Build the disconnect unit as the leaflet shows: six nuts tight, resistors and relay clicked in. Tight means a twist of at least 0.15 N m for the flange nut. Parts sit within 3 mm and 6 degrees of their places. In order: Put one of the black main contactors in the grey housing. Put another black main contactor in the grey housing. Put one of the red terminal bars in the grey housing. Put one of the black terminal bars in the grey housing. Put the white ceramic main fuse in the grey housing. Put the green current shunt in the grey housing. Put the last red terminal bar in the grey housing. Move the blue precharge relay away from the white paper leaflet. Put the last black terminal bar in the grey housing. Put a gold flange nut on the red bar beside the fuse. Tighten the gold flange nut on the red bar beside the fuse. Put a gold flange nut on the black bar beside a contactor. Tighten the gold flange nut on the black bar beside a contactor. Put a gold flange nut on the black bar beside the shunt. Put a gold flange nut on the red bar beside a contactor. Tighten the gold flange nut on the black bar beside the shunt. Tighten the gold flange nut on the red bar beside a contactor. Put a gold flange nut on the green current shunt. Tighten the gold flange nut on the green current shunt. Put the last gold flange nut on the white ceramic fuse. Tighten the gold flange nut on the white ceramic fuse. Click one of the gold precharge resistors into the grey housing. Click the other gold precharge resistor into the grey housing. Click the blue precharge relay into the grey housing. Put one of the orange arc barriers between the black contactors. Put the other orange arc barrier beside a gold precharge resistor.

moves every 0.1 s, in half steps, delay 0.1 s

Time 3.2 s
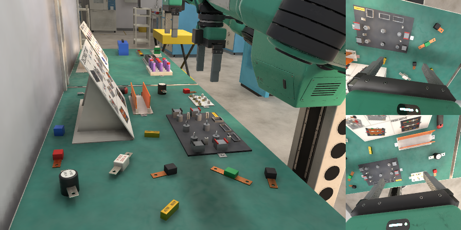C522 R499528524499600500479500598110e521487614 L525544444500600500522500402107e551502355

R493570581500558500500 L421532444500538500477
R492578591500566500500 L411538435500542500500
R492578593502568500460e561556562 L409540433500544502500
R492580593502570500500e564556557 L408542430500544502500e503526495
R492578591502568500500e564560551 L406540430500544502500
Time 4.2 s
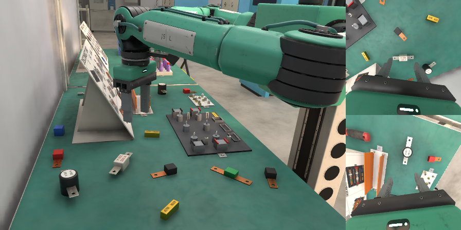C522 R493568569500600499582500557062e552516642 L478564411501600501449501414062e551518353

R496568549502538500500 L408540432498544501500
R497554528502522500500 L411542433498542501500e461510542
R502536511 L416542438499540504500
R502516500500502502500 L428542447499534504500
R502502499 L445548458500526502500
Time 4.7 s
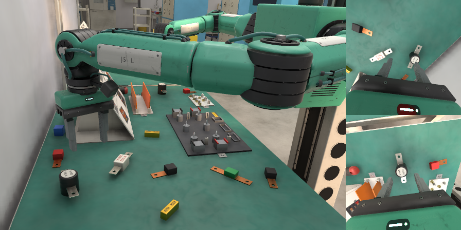C522 R492585581501600500595499530062e560522644 L453576393501600501420501440062e542522363

R502498499 L467544475500516502500
L486532490500508502500
L497516497
hold
hold
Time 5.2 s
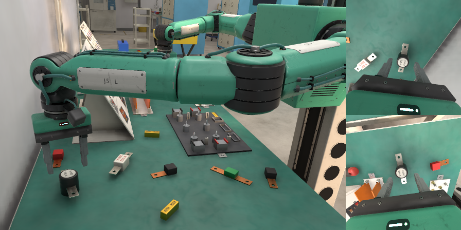C522 R492586581500600500596500529062e560522645 L445586387501600501412501452062e537528369

hold
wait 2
R504496499 L504496499
hold
hold
R502496499
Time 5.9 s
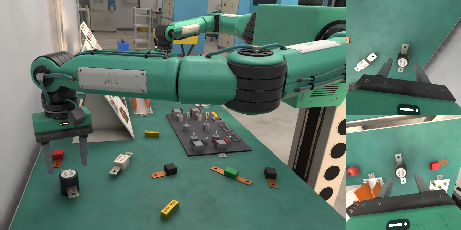C522 R492586581500600500596500530062e561522645 L445585387500600500412500452062e537527369

hold
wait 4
R495514503 L501512506
R488532507 L497528514500498502500
R490542506 L497540512
R498542501 L501542502
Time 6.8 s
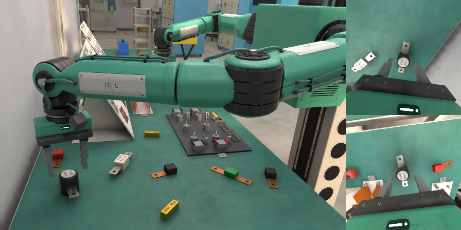C522 R490590582500600500596500530062e559522644 L444589389500600500413500451062e536529370

R502538499 L502540499
R504532499 L502532499
R502516499 L504518501
hold
R502498499 L502498499
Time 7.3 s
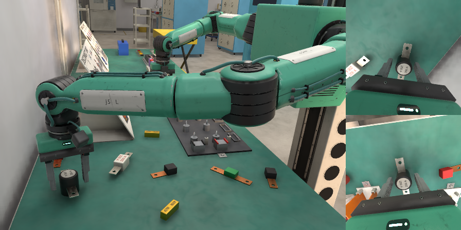C522 R490599582500600500596500530062e557522644 L444598389500600500413500451062e536534371

Le494494507
hold
hold
R502498499500500500460 L502498499500500500460
R502496499500500500460 L502498499500500500460
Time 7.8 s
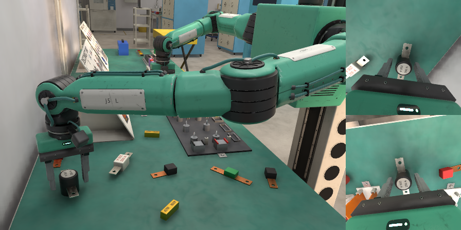C522 R490599582500600500596500530062e557522644 L444598389500600500413500451060e536533371

R502496499500500500460 L504498499500500500460
R502498500500500500460 L504498499500500500490
R502498500500500500490 L502498499500500500490
R502498499500500500490 L502498499500500500490
R502498499502500500490
hold
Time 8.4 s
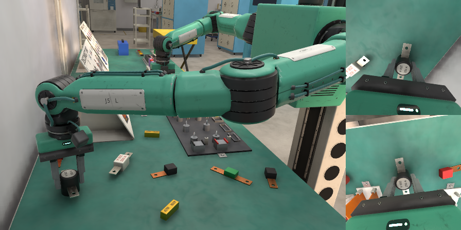C522 R490599582500600500596500530041e558522644 L444598389500600500413500451041e536533371

hold
hold
hold
R504478493
R509458480
R523452448
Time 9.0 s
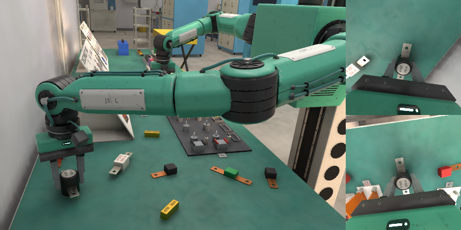C522 R491596582500600501596500530041e557522644 L444598389500600500413500451041e536533371

R539456417500502500500
R546464396e444474478
R550474387500502500500e424464467
R553480383500502500500e409462453
R555482384e404464446
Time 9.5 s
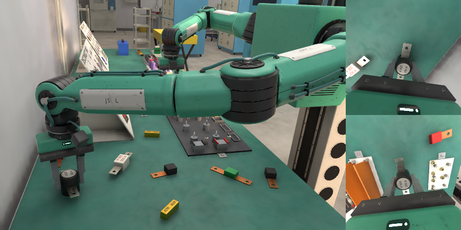C522 R501587557500600501596500528041e546516639 L444598389500600500413500451041e536533371

R554482379498502500500e393462424
R554482379498504500500e390462411
R554480381e392462395
R554480379500502500500e391464381
R554482379500504500500e398470364
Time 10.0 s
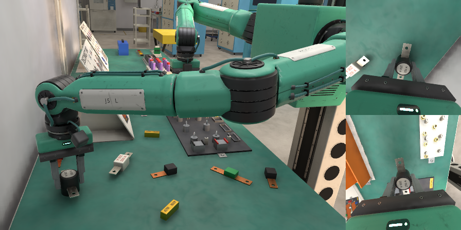C522 R515583526500600501597500526041e519506619 L444598389500600500413500451041e536533371

R552484379e410474356
R551490385498502500500e426480356
R549498393498502500500e442490360
R541514407498502500500e456506376
R532532428e467522401
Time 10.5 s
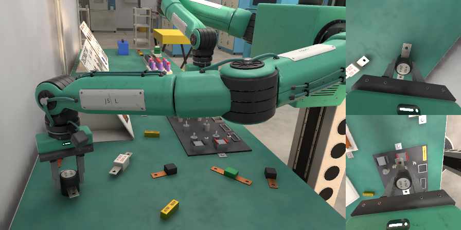C522 R529582496500600501597500524041e497500581 L444598389500600500413500451041e536533371

R518538459e479528441
R508534485
R502520499
hold
hold
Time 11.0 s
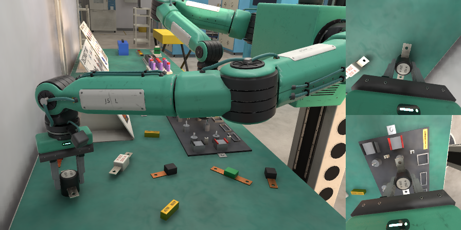C522 R532590489500600500597499523041e492505566 L444598389500600500413500451041e536532371

hold
hold
hold
R501498504
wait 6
R500506502
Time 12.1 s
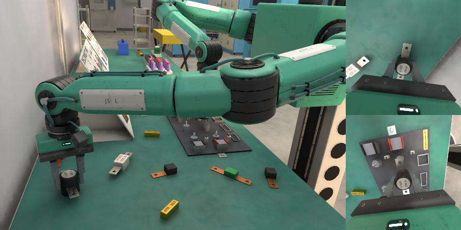C522 R532590489500600500597500523041e492505567 L444598389500600500413500451041e536533371

R498514501500502502500
R500512502
R501502502
hold
hold
hold
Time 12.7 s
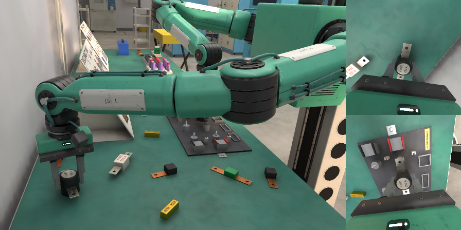C522 R531592489500600500597500522041e491507567 L444598389500600500413500451041e536532371

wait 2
R502498500500498500500
R502500500
R502510500
R502520500
R502522500
R502518500
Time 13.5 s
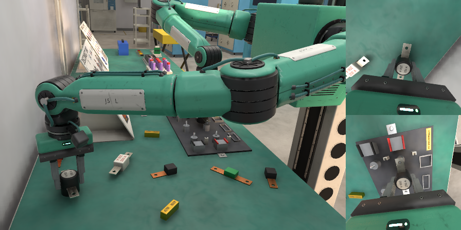C522 R531595489500600500597500523041e491508566 L444598389500600500413500451041e536533371

R501510502
hold
hold
hold
R502500500500500500513
hold
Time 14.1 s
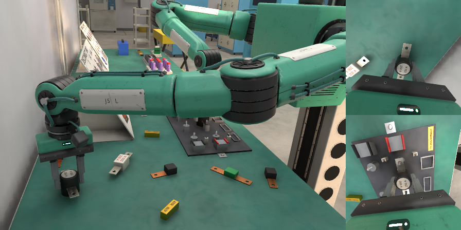C522 R531597489500600500597500523041e491510566 L444598389500600500413500451041e536533371

hold
hold
R502490500 L505488505
R502470500 L508470510
R498450508500502500500e510462519 L522456528500502502500
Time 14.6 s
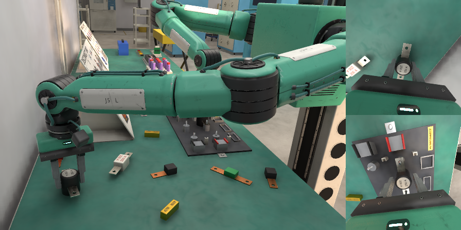C522 R531596489500600500597500523054e491510566 L445597389500600500413500451041e536532371

R495434521500508500500 L543454558500506502500
R487438546500520500500 L562462583500508500500
R475462576500532500500 L571474598500508498500e514492483
R465486601500542500500 L574484602502508499500e509492488
R460498612502548500500 L575488605502508499500
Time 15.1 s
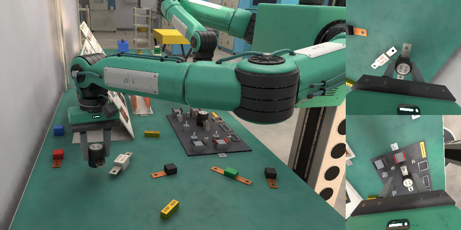C522 R527583501500600500600500506054e496501582 L458588408499600499410499456041e541529364

R463504617502548500500e579520641 L577488605500508498500
R468504616502548500500e590522635 L577486605500510500500
R475506619502550500500e606530631 L577488605500510500500
R483506619502550500500e618536622 L577490605500508498500
R489504619502548500500e628544608 L576488603502508499500
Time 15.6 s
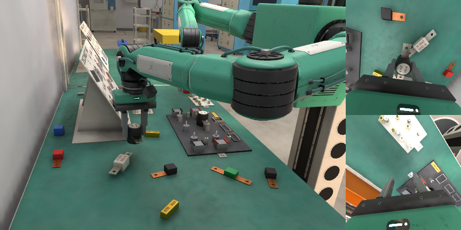C522 R518585533500600500592500461054e520507620 L478586436499600499407499463041e540528365

R497504621502548500500e641550596 L577488605502508500500
R505504623502548500500 L577488605500508500500
R509504622501548502500 L578488603500510500500
R514506619502546500500 L576488601500510498500
R517508615502544500500 L575492599502508499500
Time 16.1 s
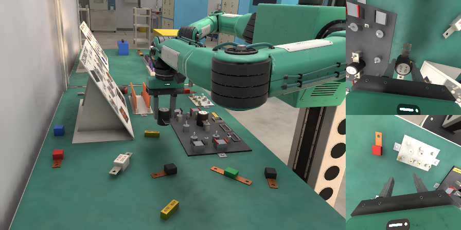C522 R518586565500600499566499425054e560522645 L498584464499600499404499471041e533528375

R516514605504540501500e627552513 L568500591502508500500
R515524590504536499500 L561512579500508500500
R509530564502524499500 L546520557
R504532534502512500500 L525528531e490516531
R502522509 L510522511502502500500e497510512
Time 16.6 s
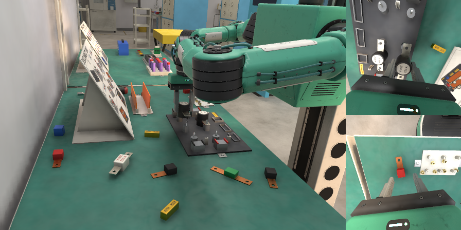C522 R521592588501600500541499409054e591534648 L513587484500600499403499477041e525531391

Le500504502
R502500499
hold
hold
hold
hold
